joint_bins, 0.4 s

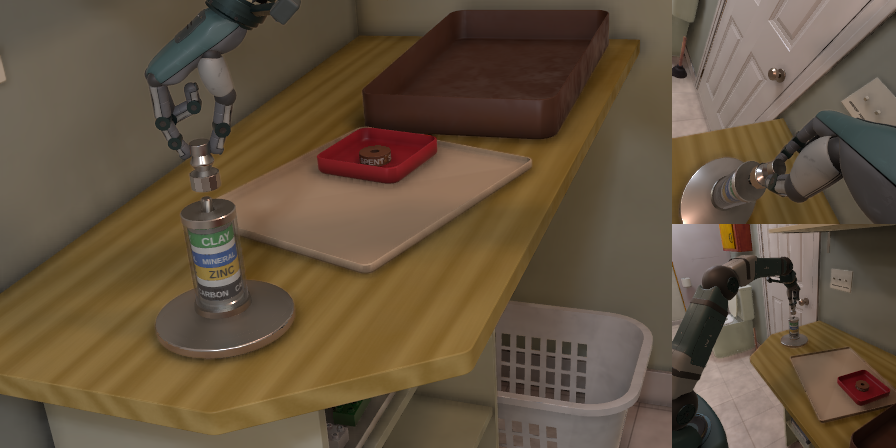R joints -17 35 60 48 0, 721 219 213, -1 0 -100, 96 29 0, 8, tips 15 29 124, 16 60 125, 7 45 62. Torso joints 530. Base. Camera 374 1158 565, 20 -89 -42, -98 -17 -10

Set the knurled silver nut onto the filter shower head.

128 130 128 127 126 0 128 128 128 128 128 128 128 128 128 128 128 128 128
